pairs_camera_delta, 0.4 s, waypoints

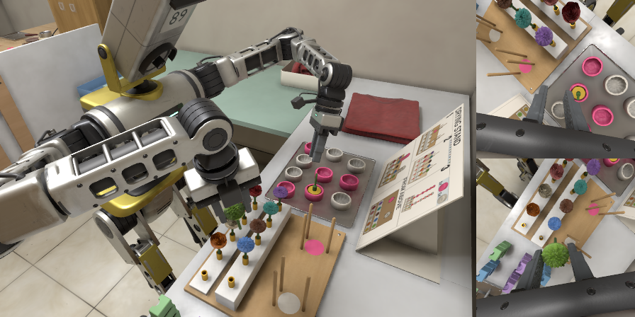R -7 95 570, 18 66 73, 92 -37 11, 38. L 205 -8 834, -16 93 33, 1 -34 94, 26. Base. Camera 1489, -4 -80 -60

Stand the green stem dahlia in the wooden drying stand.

R: position x=-12 y=+88 z=+46 rotation rx=-10.7 ry=-4.3 rz=+6.6 grip=-6 | L: position x=+25 y=+28 z=+64 rotation rx=+16.8 ry=+6.5 rz=-9.9 | base forward=+0 left=+0 turn_left=+0.0
